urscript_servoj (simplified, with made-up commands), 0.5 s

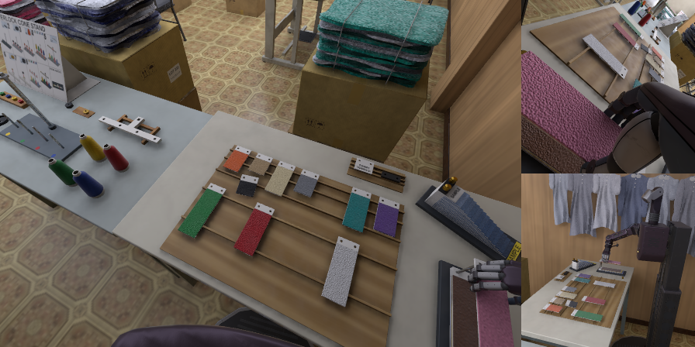R joints 10 83 -37 78 128 -68 -106, 331 -432 886, 0 0 -100, 16 99 0, 54, tips 13 6 105, 18 72 106, 3 72 105, -11 73 102, -24 69 92. Torso joints 727. Base. Head 15 54. Camera 120 15 1438, 56 16 -81, 26 -96 0
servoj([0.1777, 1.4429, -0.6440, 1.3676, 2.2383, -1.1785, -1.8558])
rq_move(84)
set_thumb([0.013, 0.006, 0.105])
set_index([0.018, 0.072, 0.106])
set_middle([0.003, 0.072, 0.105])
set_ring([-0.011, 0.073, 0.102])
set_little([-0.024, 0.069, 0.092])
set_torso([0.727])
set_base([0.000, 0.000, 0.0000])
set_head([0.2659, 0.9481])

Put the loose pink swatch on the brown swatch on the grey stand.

servoj([0.1772, 1.4260, -0.6468, 1.3546, 2.2273, -1.1753, -1.8614])
rq_move(132)
set_thumb([0.012, 0.017, 0.105])
set_index([0.018, 0.066, 0.106])
set_middle([0.004, 0.069, 0.105])
set_ring([-0.010, 0.071, 0.102])
set_base([0.000, 0.000, -0.0002])
